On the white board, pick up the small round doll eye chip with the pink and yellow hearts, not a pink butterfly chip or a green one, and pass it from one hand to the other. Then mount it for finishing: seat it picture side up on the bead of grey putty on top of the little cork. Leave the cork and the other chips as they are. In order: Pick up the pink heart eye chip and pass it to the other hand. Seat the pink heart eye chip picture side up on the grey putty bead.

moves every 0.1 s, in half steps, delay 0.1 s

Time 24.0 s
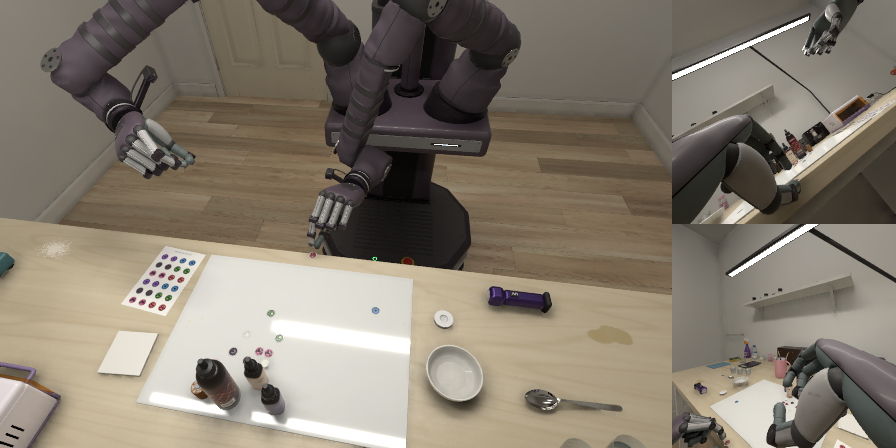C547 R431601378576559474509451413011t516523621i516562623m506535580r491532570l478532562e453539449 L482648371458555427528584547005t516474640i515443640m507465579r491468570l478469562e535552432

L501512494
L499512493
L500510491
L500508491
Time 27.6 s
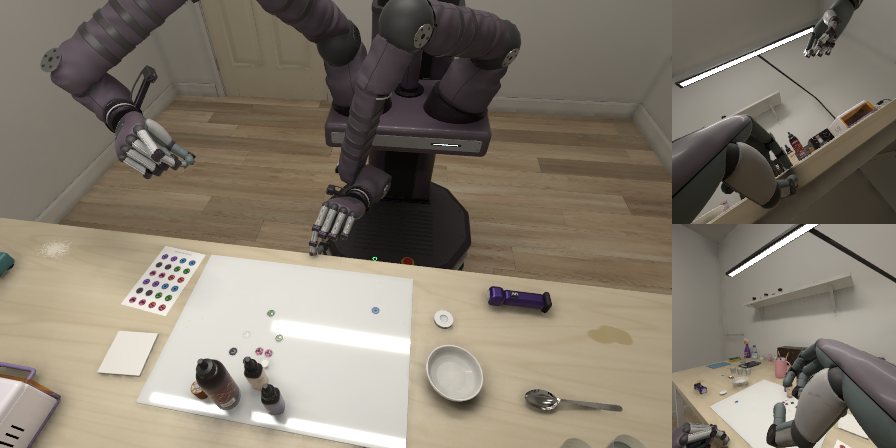C547 R431601378576559474509451413011t516523621i516562623m506535580r491532570l478532562e453539449 L483653369455544422522590538000t515467640i515441641m507465580r492468570l478469563e530564429

Lt500496500
Lt500498499i500505498m500500499r500500499l500500499
Lt500496498i500507497m500500496r500500496l500499497
Li501507498
Lt500496499i501506499m500500496r500500496l500499497
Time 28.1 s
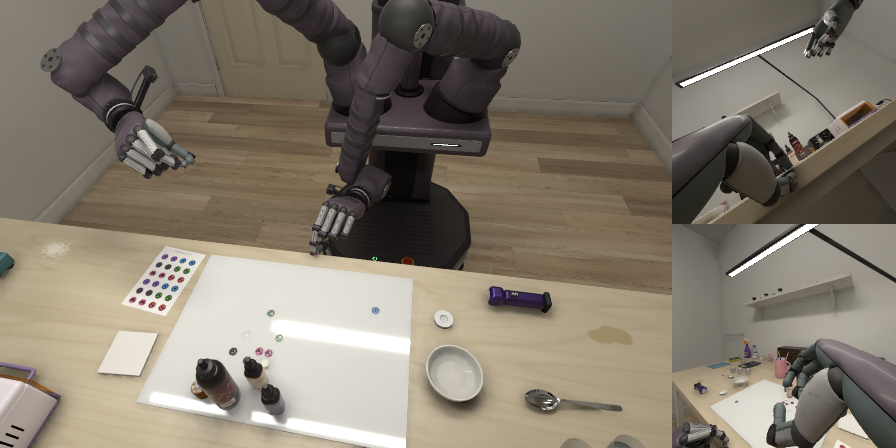C547 R431601378576559474509451413011t516523621i516562623m506535580r491532570l478532562e453539449 L483653369455544422522590538000t516464639i515443640m507465578r492468568l478468561e530564429

Lm500500496r500500496l500499497
Lm500500496r500499497l500499497
Lm500500496r500499497l500499497
Lm500499497r499498498
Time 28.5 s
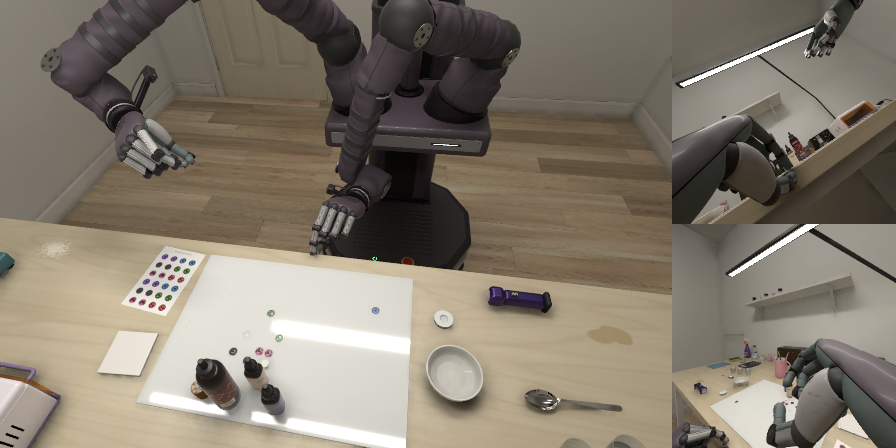C547 R431601378576559474509451413011t516523621i516562623m506535580r491532570l478532562e453539449 L483653369455544422522590538000t516463639i515443641m507465573r492467563l478467557e530564429

hold
Ll500500499
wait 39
L501498498
hold
hold
L501498498
hold
hold
hold
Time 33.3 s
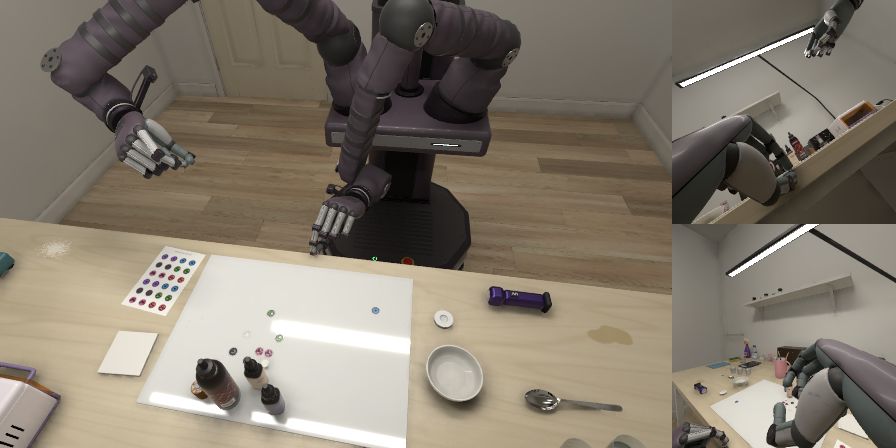C547 R431601378576559474509451413011t516523621i516562623m506535580r491532570l478532562e453539449 L483653369455545422523589538000t516463639i515444641m507464570r491466562l478466555e530563429

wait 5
Lt500496499i501506498
L501498498t500495499i501507498m500500501r500500501l500500501
L501496498
L502496496
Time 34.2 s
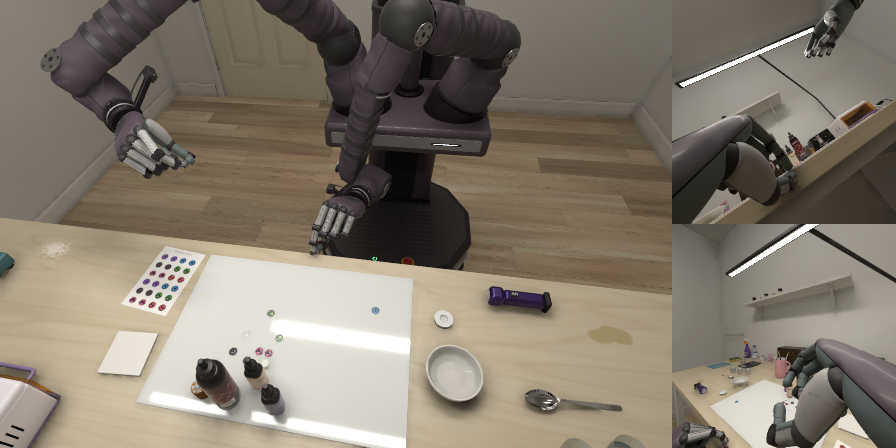C547 R431601378576559474509451413011t516523621i516562623m506535580r491532570l478532562e453539449 L483652369455545422523590538000t516463639i516445640m507464571r491466562l478466556e530563429

L502496496m500500501l500500501
L502494496
L501492498i500505498r500501501
L501490498i500506498
